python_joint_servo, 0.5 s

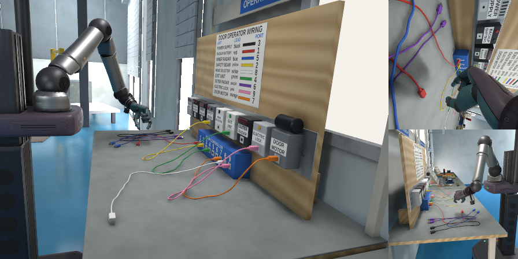R joints -51 50 3 97 118 -72 -94, 430 223 95, -8 -73 -68, 99 -11 0, 16, tips 15 25 124, 15 69 125, 6 43 74, -10 40 66, -21 39 59. Torso joints 720. Base. Camera 228 -1167 392, 32 93 -21, 95 -31 6
arm.servo_j([-0.897, 0.875, 0.059, 1.686, 2.057, -1.253, -1.640])
arm.gripper.move(0.016)
arm.move_thumb(0.015, 0.025, 0.124)
arm.move_index(0.015, 0.069, 0.125)
arm.move_middle(0.006, 0.043, 0.074)
arm.move_ring(-0.010, 0.040, 0.066)
arm.move_little(-0.021, 0.039, 0.059)
torso.move(0.720)
base.move(0.000, 0.000, 0.000)

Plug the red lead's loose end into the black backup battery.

arm.servo_j([-0.921, 0.986, 0.090, 1.536, 2.169, -1.369, -1.607])
arm.move_little(-0.021, 0.039, 0.058)
